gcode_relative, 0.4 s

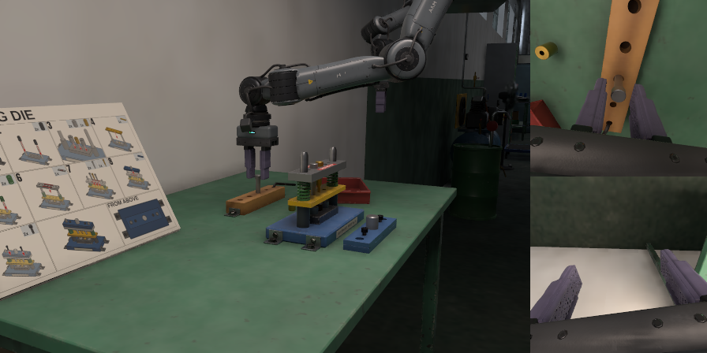R 245 -306 1067, 0 0 -100, 0 100 0, 94. L 506 367 930, -1 -1 -100, 98 -20 -1, 30. Base. Camera 139 1605 1160, 27 -95 -18, -96 -27 0

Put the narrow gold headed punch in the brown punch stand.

T2 G91 G1 X-0.5 Y0.0 Z6.3
